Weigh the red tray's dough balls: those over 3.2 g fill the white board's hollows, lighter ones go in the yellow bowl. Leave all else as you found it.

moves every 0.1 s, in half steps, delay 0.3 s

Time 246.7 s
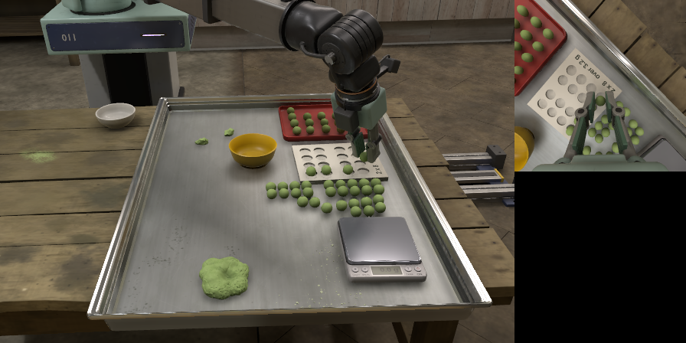C531 R545610441524593527574500432017e515555445

R500516502
R500510502
R500504500498500500505
R500502500
hold
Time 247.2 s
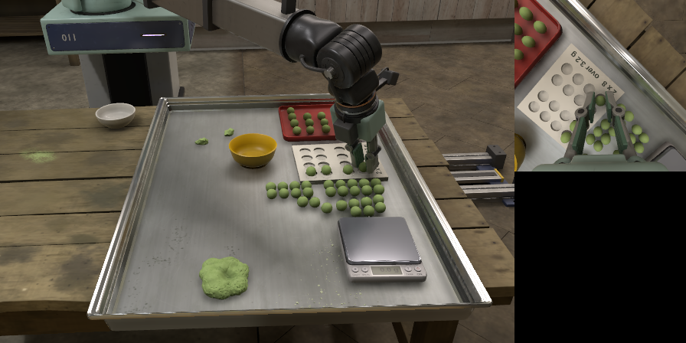C531 R545615441524593527574500432017e515560445

R500500500500500500500
hold
hold
R500488500
R497474504
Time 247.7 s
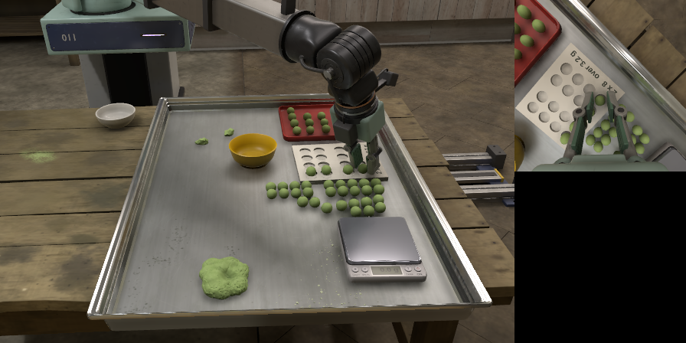C531 R545615441524593526574500432022e515560445

R488458524
R476454553
R463462585
R453476605
R447488617
R444496622
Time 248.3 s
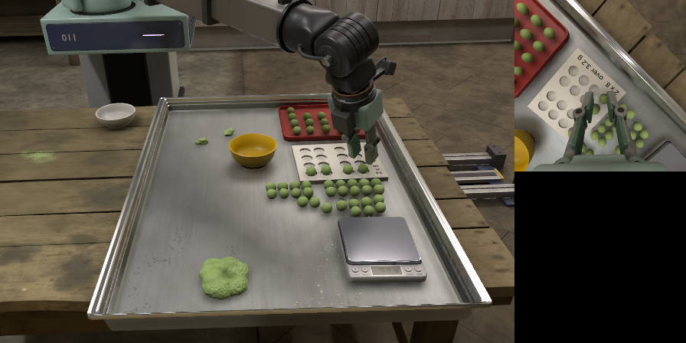C531 R543610444524593526574500432022e513556448

R442498622
R442500622
R444500624
R444500622
R444502620
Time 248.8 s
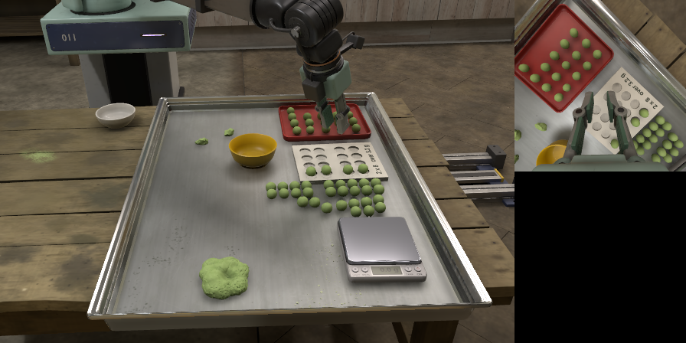C531 R532607469525593526574500432022e500553475

R447504615
R454508600502502500500
R461514582
R473518558
R484520536
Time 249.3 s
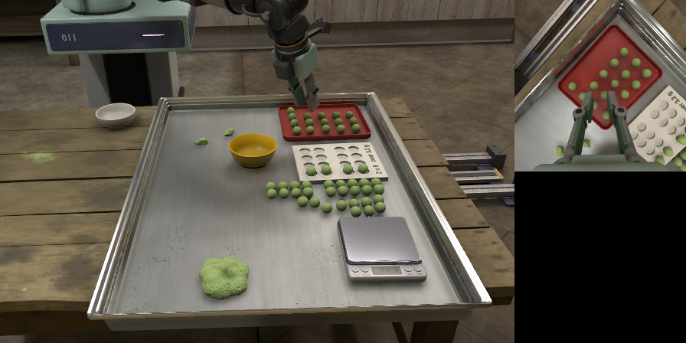C531 R521607494524593526574500432022e488553498

R491516517
R497508508
hold
hold
R500500500
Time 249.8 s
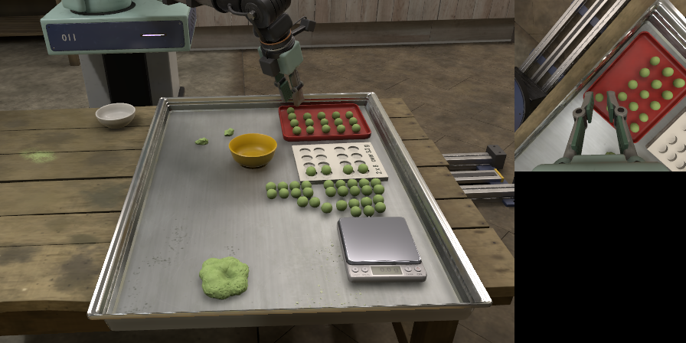C531 R517610503525593526573500432022e484555505

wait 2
R500502500500516500500
R500506500500528500500
R500512500498528500500
R500518500
R500520500
R500522500
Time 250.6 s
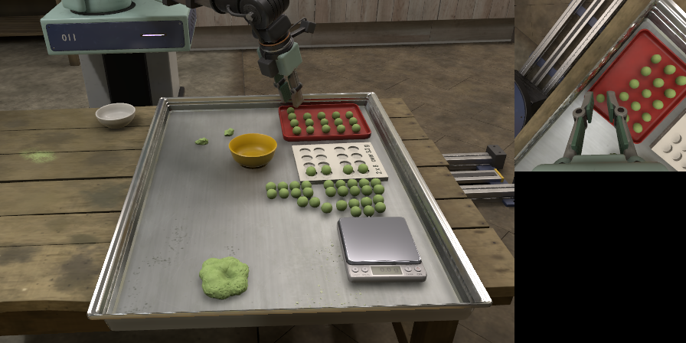C531 R516611503526593525569500427022e483556506

R500518500
R500512500
R500506500
R500504500
R500502500500500500492
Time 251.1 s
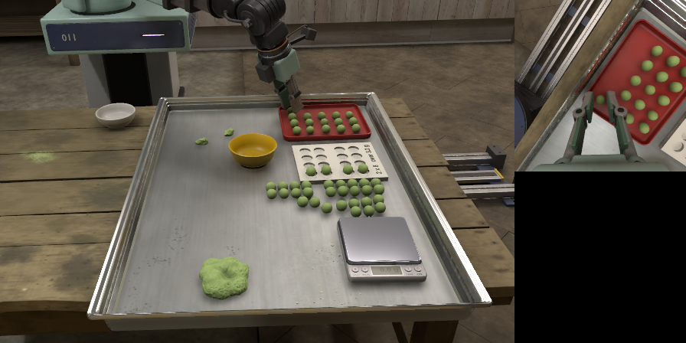C531 R517615503528593522563500422022e482559507

hold
hold
hold
hold
hold
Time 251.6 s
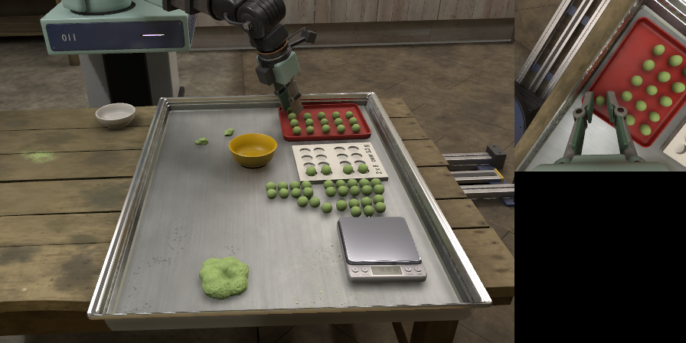C531 R517616503528593522563500422018e482560507

R500484500
R501466494502498502500
R508450467502488502500
R516446430500478500500
R525458395500468500500
R529474371500466500500
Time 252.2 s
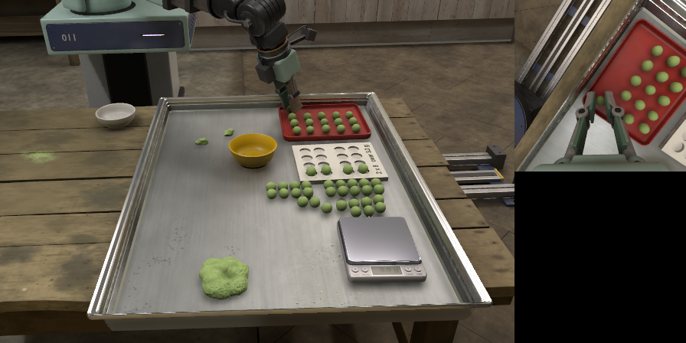C531 R517612503528593523563500423016e483556506

R531488359500464500500
R532496353500464500500
R532500351500464500500
R532500351500464500500
R530500351500464500500
